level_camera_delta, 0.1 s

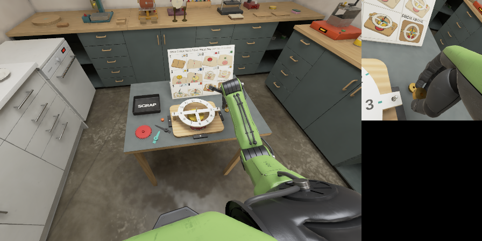R 245 564 547, 0 100 0, 53 0 85, 20, tips 15 29 124, 21 63 125, 4 64 125, -12 58 121. Base. Camera 669, 0 79 61, 100 0 0

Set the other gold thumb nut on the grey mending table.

R545515496500517500485t501510497i500494498m500496498r500500500 B500500500
